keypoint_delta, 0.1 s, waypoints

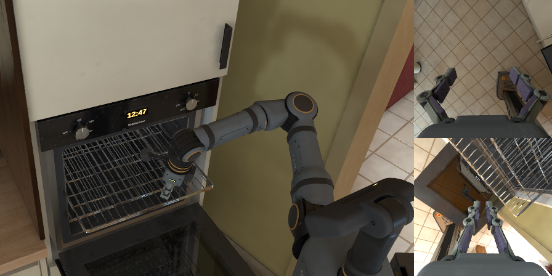R 4 995 974, -16 95 25, 23 -21 95, 12. L 51 910 232, -40 90 -16, -10 13 99, 106. Camera 1357, 7 63 77, 99 -12 0

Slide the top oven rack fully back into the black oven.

R501529482478486535478489513 L500500500
